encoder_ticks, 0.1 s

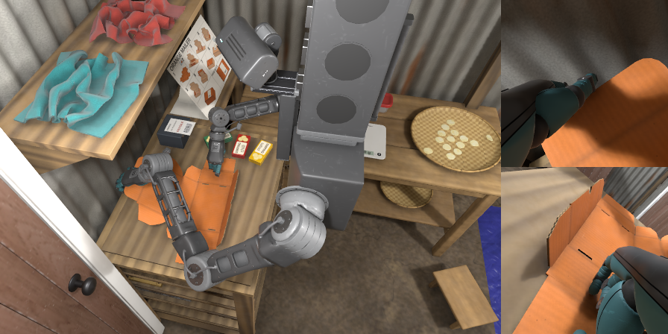R joints 2 46 -22 113 76 -75 -64, 374 -204 10, 1 0 -100, -3 100 0, 30, tips 16 16 107, 16 77 108, 6 44 75, -10 40 66. L joints 43 13 -50 94 10 -86 50, 604 23 135, 6 -1 -100, -100 -1 -6, 0, tips 64 -96 80, 23 -81 105, 5 -84 111, -13 -78 106. Torso joints 746. Base. Camera 65 652 1216, 12 -59 -80, -98 -19 -2
2073,2573,1798,3334,2908,1200,1320,30,16,16,107,16,77,108,6,44,75,-10,40,66,2538,2196,1483,3113,2167,1073,2619,0,64,-96,80,23,-81,105,5,-84,111,-13,-78,106,746,0,0,2048

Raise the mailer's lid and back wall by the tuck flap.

2070,2570,1794,3325,2905,1204,1314,32,15,14,108,15,78,109,6,43,74,-10,40,66,2539,2209,1491,3231,2178,962,2631,0,64,-96,79,23,-81,105,5,-84,111,-13,-78,106,746,0,0,2048
